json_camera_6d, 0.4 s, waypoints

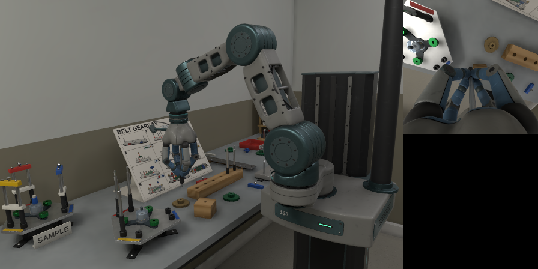R -65 117 1015, 4 97 22, 92 -12 38, 6, tips 0 -12 156, 13 0 156, 0 12 157, -12 0 156. Base. Camera 492, -4 -98 -22
{"arm": {"position": [-0.065, 0.117, 1.015], "rotation": [-0.401, -0.186, 0.897, 0.915, -0.124, 0.383], "gripper": 0.006, "thumb": [0.000, -0.012, 0.156], "index": [0.013, 0.000, 0.156], "middle": [0.000, 0.012, 0.157], "ring": [-0.012, 0.000, 0.156]}, "base": [0.000, 0.000, 0.000]}

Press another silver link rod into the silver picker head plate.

{"arm": {"position": [-0.100, 0.144, 0.944], "rotation": [-0.442, -0.176, 0.880, 0.896, -0.132, 0.424], "gripper": 0.000, "thumb": [0.000, 0.014, 0.138], "index": [-0.026, 0.000, 0.124], "middle": [0.000, -0.028, 0.122], "ring": [0.028, 0.000, 0.122]}, "base": [0.000, 0.000, -0.001]}
